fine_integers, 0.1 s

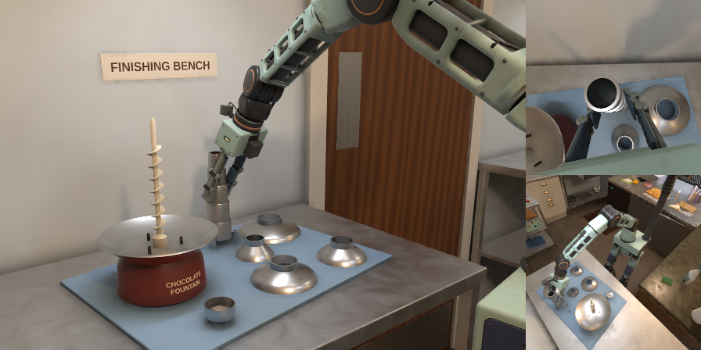R 775 -39 142, 49 6 -87, 12 -99 0, 48. Base. Camera -83 669 444, 69 -69 -24, -71 -71 -1
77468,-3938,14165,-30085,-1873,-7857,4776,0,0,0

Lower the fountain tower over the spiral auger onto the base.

77397,-3868,17065,-30086,-1878,-7890,3801,-21,-18,-4
